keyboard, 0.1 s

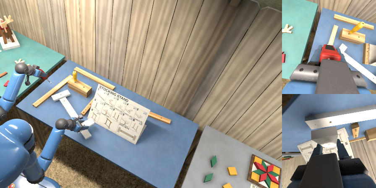R -184 1444 849, 52 72 47, -66 -1 75, 48. L -527 1305 1161, 27 78 57, 91 -2 -41, 46. Base. Camera 1544, 12 77 63, 99 -15 0

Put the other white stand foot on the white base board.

R> d7 f5 s11 e1 x10 L> x10
